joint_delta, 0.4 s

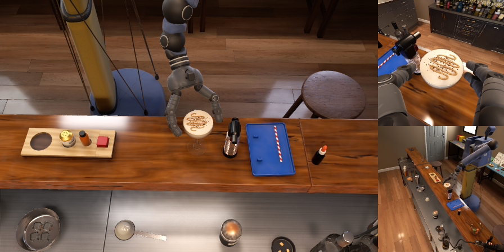R joints 122 23 107 120 25 -37 -59, 323 -1012 406, 17 -79 -59, -98 -21 0, 116, tips 0 -70 177, 15 68 178, -15 69 178. Torso joints 896. Base. Camera 204 -1598 1308, 9 54 -84, 99 -15 0

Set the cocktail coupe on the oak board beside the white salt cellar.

R500500500500500500500473t500516500i500488500m500488500 B500500500
